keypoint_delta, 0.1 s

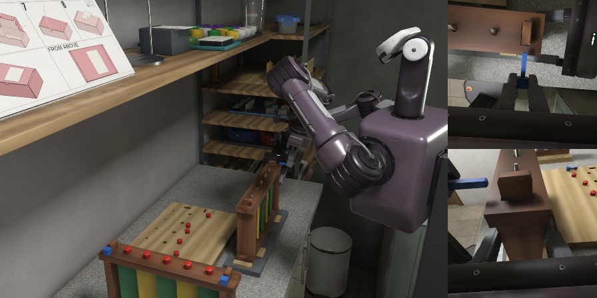R 178 667 1367, -32 41 -86, -94 1 35, 55. L 237 584 1342, -19 98 7, 36 0 93, 15. Base. Camera 828, 0 37 93, 100 0 0

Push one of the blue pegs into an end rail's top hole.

R500500500490500504508500497 L499506500494499486504499514 B500500500
